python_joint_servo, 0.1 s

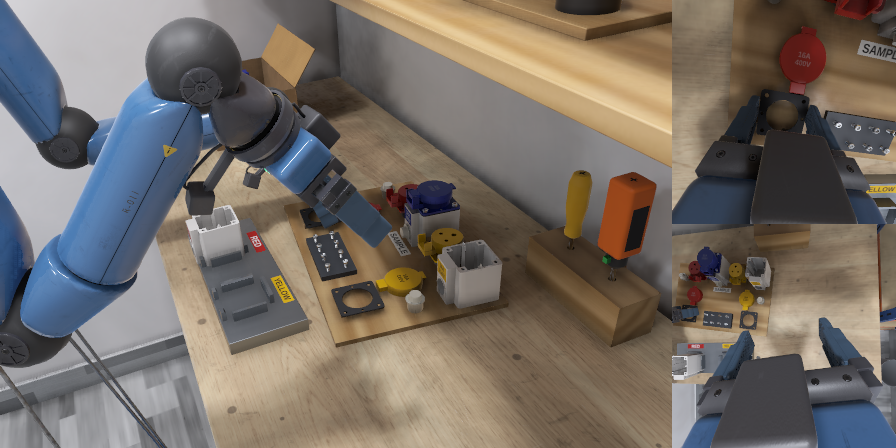R joints 18 2 142 16 -110 -16, 461 -279 287, 58 8 -81, 14 -99 0, 94. L joints -9 11 85 0 -76 1, 574 138 31, 34 -5 -94, -14 -99 0, 68. Torso joints 830. Base. Camera 264 -786 614, 28 79 -54, 92 -38 -7
right.servo_j([0.314, 0.028, 2.486, 0.278, -1.922, -0.276])
right.gripper.move(0.094)
left.servo_j([-0.159, 0.188, 1.486, -0.008, -1.325, 0.023])
left.gripper.move(0.068)
torso.move(0.830)
base.move(0.000, 0.000, 0.000)

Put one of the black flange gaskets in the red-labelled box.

left.servo_j([-0.159, 0.188, 1.489, -0.008, -1.328, 0.023])
left.gripper.move(0.066)
